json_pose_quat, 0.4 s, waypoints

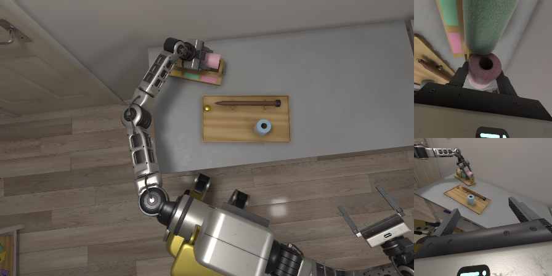R 317 -348 1140, 61 74 -30, 78 -49 39, 110. L 647 302 912, 40 -47 -79, 92 20 34, 59. Base. Camera 187 94 1905, 15 7 -99, 41 -91 -1
{"right": {"position": [0.317, -0.348, 1.140], "rotation": [0.136, -0.641, -0.487, -0.578], "gripper": 0.110}, "left": {"position": [0.647, 0.302, 0.912], "rotation": [0.320, 0.629, 0.707, -0.044], "gripper": 0.059}, "base": [0.000, 0.000, 0.000]}

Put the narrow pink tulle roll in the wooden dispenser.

{"left": {"position": [0.646, 0.300, 0.873], "gripper": 0.054}}
